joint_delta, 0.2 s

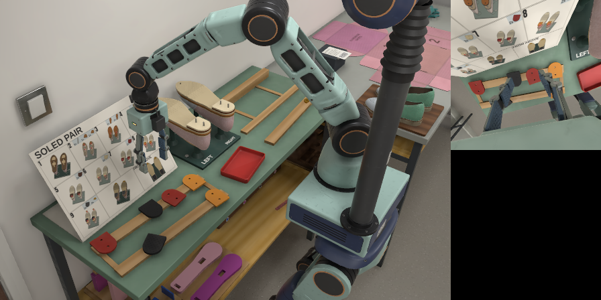R joints -35 33 -12 94 8 54 24, 502 232 149, 1 0 -100, -6 -100 0, 66. Torso joints 411. Base. Camera -278 934 1006, 47 -63 -62, -80 -60 0

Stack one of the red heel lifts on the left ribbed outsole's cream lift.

R455545504452511500558498
